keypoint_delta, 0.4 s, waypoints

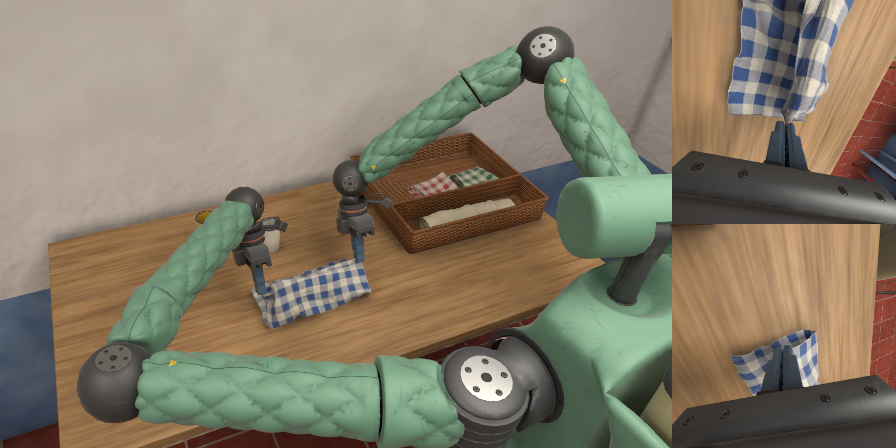R 92 944 1040, 14 95 -29, 41 -32 -85, 2. L -145 947 923, 16 94 -29, 42 -33 -84, 2. Base. Camera 1019, 2 63 78, 100 -4 0

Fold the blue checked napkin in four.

R486534528511493481507493490 L486530524504495490508494482 B500499500
